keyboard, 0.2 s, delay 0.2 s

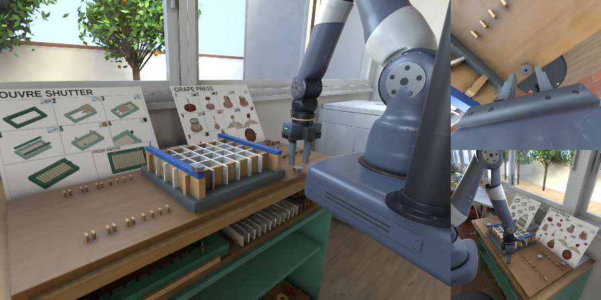R 236 260 750, 0 100 0, 94 0 34, 40. Base. Camera 317, 0 29 96, 100 -2 0

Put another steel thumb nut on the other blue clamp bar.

> f12 w1
